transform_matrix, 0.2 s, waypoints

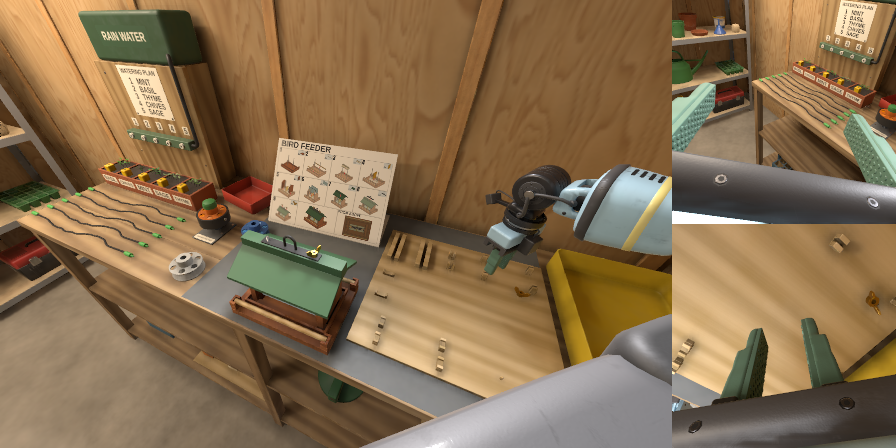R 393 -500 144, 1 1 -100, 17 -98 0, 30. L 285 556 436, 98 19 -9, 17 -97 -16, 110. Base. Head -16 38. Camera 98 -24 592, 76 -22 -62, -28 -96 0
right matrix: 0.985 0.174 0.007 0.393 0.174 -0.985 0.006 -0.500 0.008 -0.005 -1.000 0.144; gripper: 0.030
left matrix: 0.116 0.170 0.979 0.285 -0.146 -0.972 0.186 0.556 0.982 -0.165 -0.088 0.436; gripper: 0.110
base: 0.000 0.000 0.000
head: -0.286 0.664

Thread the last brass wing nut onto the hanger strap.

right matrix: 0.943 0.334 0.012 0.386 0.334 -0.943 -0.003 -0.538 0.010 0.007 -1.000 0.125; gripper: 0.028
left matrix: 0.117 0.170 0.978 0.285 -0.146 -0.971 0.186 0.556 0.982 -0.165 -0.088 0.435
head: -0.279 0.664
